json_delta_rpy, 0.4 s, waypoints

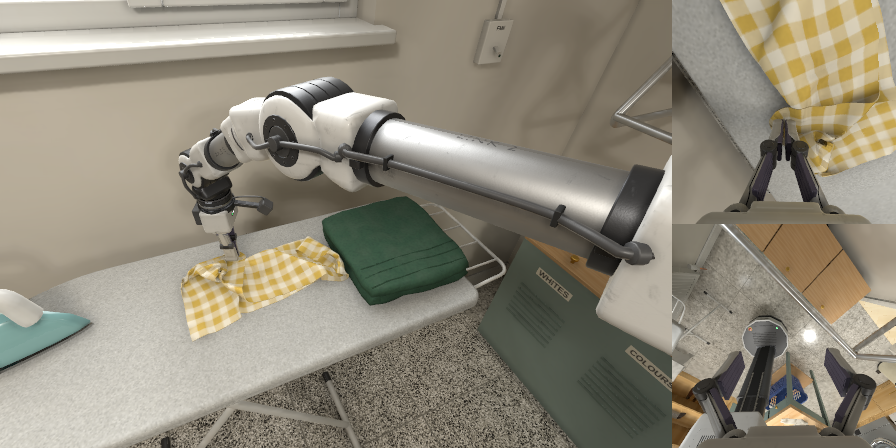R 565 -246 1330, 0 0 -100, 0 -100 0, 96. L 319 833 907, 2 -7 -100, -94 -35 0, 2. Camera -124 451 1461, 72 24 -64, 35 -94 4

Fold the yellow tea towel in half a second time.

{"right": {"position": {"x": -1.4, "y": -0.5, "z": 0.7}, "rotation": {"roll": 0.0, "pitch": -0.1, "yaw": 0.0}}, "left": {"position": {"x": -65.0, "y": -17.9, "z": 44.4}, "rotation": {"roll": -12.5, "pitch": -2.9, "yaw": -4.2}, "grip": 0.00}}
